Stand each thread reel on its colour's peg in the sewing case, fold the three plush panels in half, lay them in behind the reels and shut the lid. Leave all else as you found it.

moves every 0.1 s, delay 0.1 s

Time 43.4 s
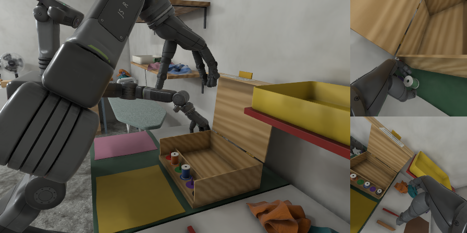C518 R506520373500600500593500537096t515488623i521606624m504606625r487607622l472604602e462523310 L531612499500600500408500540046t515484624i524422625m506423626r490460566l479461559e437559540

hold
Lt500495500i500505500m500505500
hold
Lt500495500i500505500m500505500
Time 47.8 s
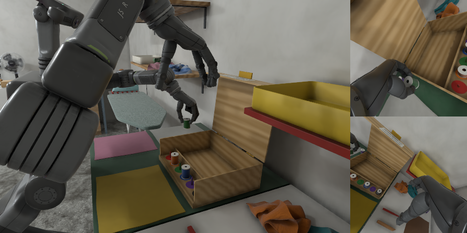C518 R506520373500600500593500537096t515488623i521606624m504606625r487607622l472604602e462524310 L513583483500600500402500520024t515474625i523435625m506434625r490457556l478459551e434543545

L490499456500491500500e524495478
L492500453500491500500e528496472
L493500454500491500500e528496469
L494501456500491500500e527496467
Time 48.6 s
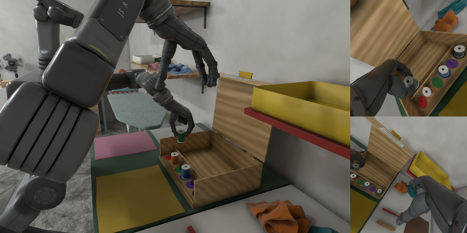C518 R506520373500600500593500537096t515488623i521606624m504606625r487607622l472604602e462523310 L507585448500600500400500496024t515474625i523435625m506434625r490457556l478459551e453541522

L497527472500495499500
L498526483
L498521492e504509490
L499511498
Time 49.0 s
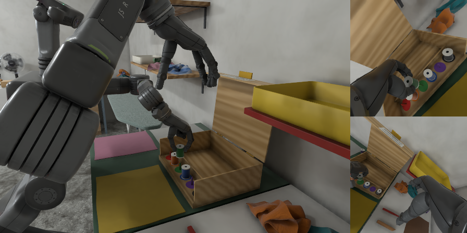C518 R506520373500600500593500537096t515488623i521606624m504606625r487607622l472604602e462523310 L505593437500600501401500489024t515474625i523435625m506434625r490457556l478459551e458546511

L499503500499500500500
L499499500
hold
hold
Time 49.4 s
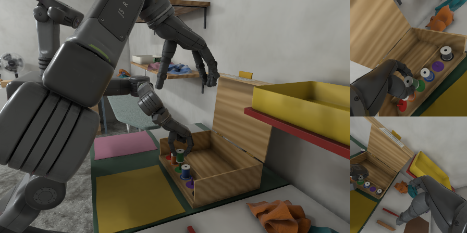C518 R506520373500600500593500537096t515488623i521606624m504606625r487607622l472604602e462523310 L505598436500600500401500489024t515474625i523435625m506434625r490457556l478459551e458547510

L499500500
L499502500
L499504500
L499504500
L499505501
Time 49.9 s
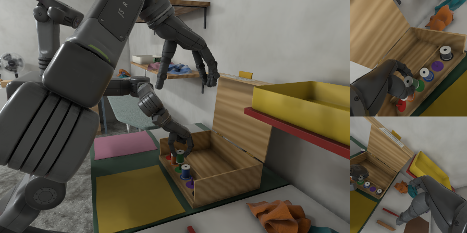C518 R506520373500600500593500537096t515488623i521606624m504606625r487607622l472604602e462523310 L505599436500600500401500489024t515474625i523435625m506434625r490457556l478459551e458548510

L499505501
L499505501
L499505500
L499505500
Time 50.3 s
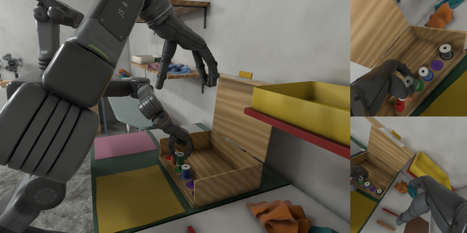C518 R506520373500600500593500537096t515488623i521606624m504606625r487607622l472604602e462523310 L506601436500600500401500489024t515474625i523435625m506434625r490457556l478459551e458550510

L499505500
L499505501t499488497m500508497
L499505501
L499505501
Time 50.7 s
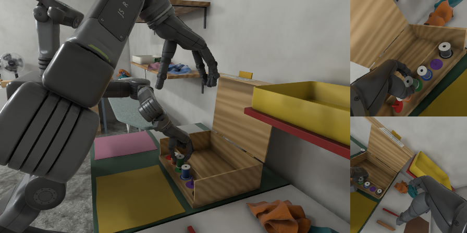C518 R506520373500600500593500537096t515488623i521606624m504606625r487607622l472604602e462523310 L506604435500600500401500489024t515474625i523435625m506434625r490457556l478459551e458551510

L499505501
L499505500
L499505500
L498504500
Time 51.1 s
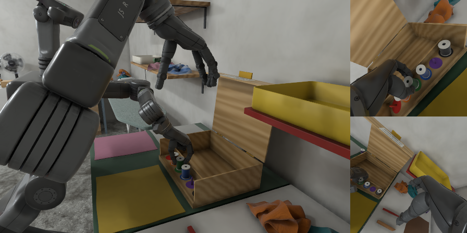C518 R506520373500600500593500537096t515488623i521606624m504606625r487607622l472604602e462523310 L506606436500600500401500489024t515474625i523435625m506434625r490457556l478459551e458553510

L498503501
L499501501
L499500501
hold
hold
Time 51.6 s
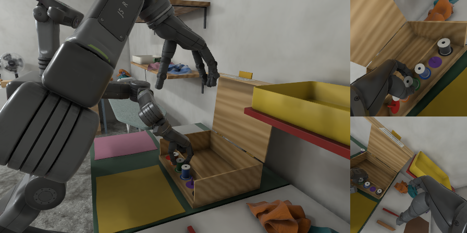C518 R506520373500600500593500537096t515488623i521606624m504606625r487607622l472604602e462523310 L505608436500600500401500489024t515474625i523436625m506434625r490457556l478459551e458554510

L498499500t500492498i500502499m500505498
L497498500t500498500i500501500m500501500
Lt500501500i500499500m500499500
Lt500502500i500499500m500499500
Lt500502500i500498500m500499500
Lt500503500i500497500m500498500
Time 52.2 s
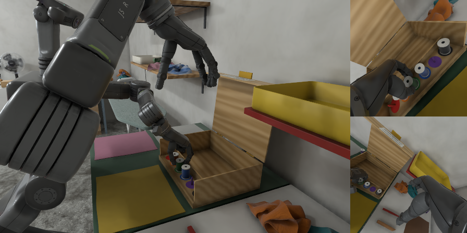C518 R506520373500600500593500537096t515488623i521606624m504606625r487607622l472604602e462523310 L505608435500600500401500489028t515476625i524434625m506432626r490457556l478459551e458554510

Lt500503500i500497500m500497500
hold
Li500498500r500501502l500501502
Lr500502506l501502505
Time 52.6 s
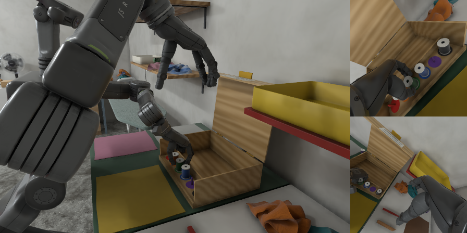C518 R506520373500600500593500537096t515488623i521606624m504606625r487607622l472604602e462523310 L505608435500600500401500489034t514479625i524431625m506429626r490457556l478459551e458554510

hold
L499493501t500504500i500494501m500495500l500500503
L499483501t500506500i500493501m500494500r500500503l500500503e502488498
L499473501i500494500
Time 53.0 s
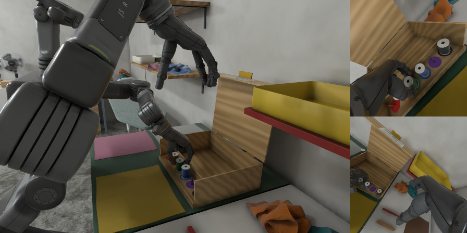C518 R506520373500600500593500537096t515488623i521606624m504606625r487607622l472604602e462523310 L505606435500600500401500489040t514481625i524426626m506426626r490459562l478460556e458553510

L499467501500501500500r500500502
L499467507500503500500r500500502l500500502
L499472518500505500500t501500500
L499478530500506500500r500501501
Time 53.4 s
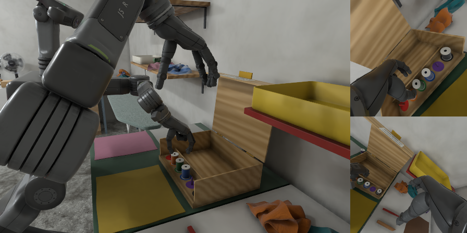C518 R506520373500600500593500537096t515488623i521606624m504606625r487607622l472604602e462523310 L505594437500600500400500491047t514484625i524422625m506423626r490459565l478461559e458547511

L500482541500507500500r500501501e481489536
L500484548500507500500e475490541
L501486553500507500500
L503488554500507500500
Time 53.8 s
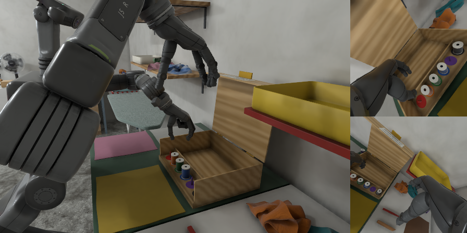C518 R506520373500600500593500537096t515488623i521606624m504606625r487607622l472604602e462523310 L506587454500600500400500501047t515484625i524422625m506423626r490460566l478461560e451542525

L505492553500507500500
L508495548500507500500
L511498543500508500500
L515500541500508500500
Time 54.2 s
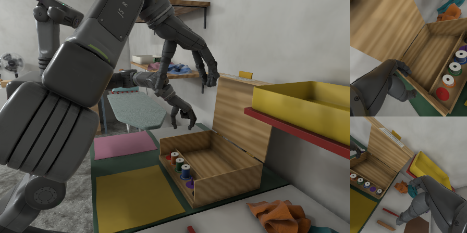C518 R506520373500600500593500537096t515488623i521606624m504606625r487607622l472604602e462523310 L510585474500600500401500511047t515484625i524422625m506423626r490460566l478461560e440543540

L518503541500509500500e487502511
L521505541500509500500
L523508540500509500500
L525510539500509500500
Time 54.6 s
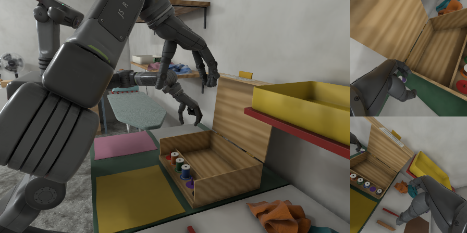C518 R506520373500600500593500537096t515488623i521606624m504606625r487607622l472604602e462524310 L518586490500600500403500523047t515484625i524422625m506423626r490460566l478460560e434544545

L527511536500510499500
L529512530500510499500
L530514525500509499500
L531517519501506499500
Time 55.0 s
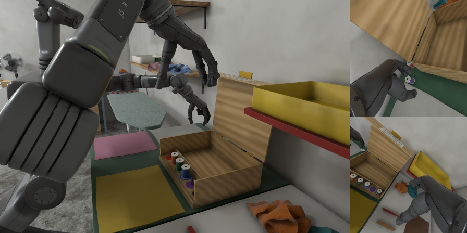C518 R506520373500600500593500537096t515488623i521606624m504606625r487607622l472604602e462524310 L530592502499600500407500536047t515484625i524422625m506423626r490460566l478460560e436548543

L532523515
L529529510e523511474
L521535505
L511533502
